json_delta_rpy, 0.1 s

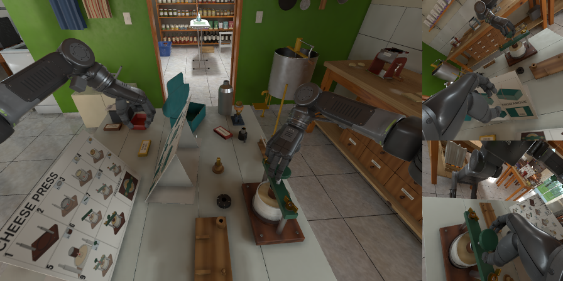R 473 -265 227, 0 1 -100, -66 75 1, 56, tips 15 11 124, 24 82 125, 6 82 125, -10 40 66, -21 39 59. L 602 161 337, 0 0 -100, -20 98 0, 31, tips 15 -24 124, 23 -70 125, 6 -70 125, -10 -40 66, -22 -40 59. Base. Camera 83 -10 667, 78 -8 -62, -10 -99 0

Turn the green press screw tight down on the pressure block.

{"right": {"position": {"x": 0.0, "y": 0.5, "z": 0.3}, "rotation": {"roll": 0.2, "pitch": 0.2, "yaw": 6.1}, "grip": 0.48, "index": {"index_x": -0.5, "index_y": 2.2, "index_z": 0.0}}, "left": {"position": {"x": -0.3, "y": 0.3, "z": 0.1}}}
